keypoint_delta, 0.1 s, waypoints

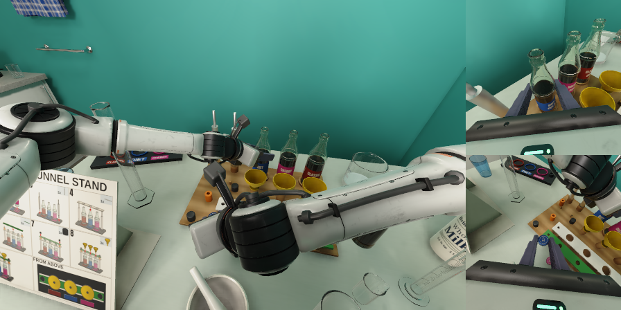R -42 389 259, -29 76 58, 89 0 45, 28. L 105 410 537, 60 53 59, 70 0 -71, 58. Base. Head 12 38. Camera 525, 0 61 79, 100 0 0

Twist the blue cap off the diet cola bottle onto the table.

R505596497493500490470500490 L500500499493500507505499495 B499500500 E498499
